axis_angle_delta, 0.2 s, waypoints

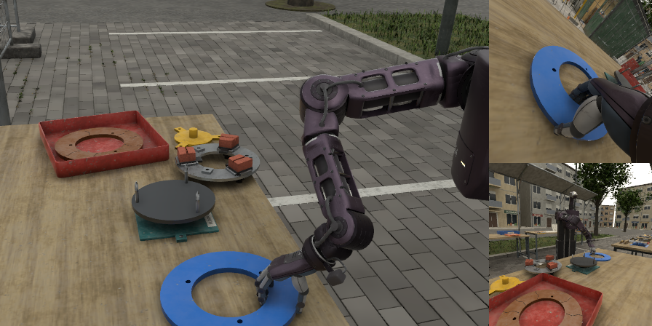R 405 112 14, 3 0 -100, 99 -10 3, 52, tips 14 7 105, 18 72 105, 3 72 105, -11 75 102, -23 68 92. Base. Camera 370 877 651, 14 -90 -42, -99 -17 4

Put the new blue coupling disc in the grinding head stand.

position: 0.0 0.0 2.5; rotation: -0.37 0.81 -0.46 0.4; gripper: 3.8; thumb: 0.4 4.8 -1.8; index: 0.0 -2.7 -0.5; middle: 0.1 -1.7 -0.3; ring: 0.0 -0.8 0.0; little: 0.0 0.0 0.0
base: 0.0 0.0 0.0
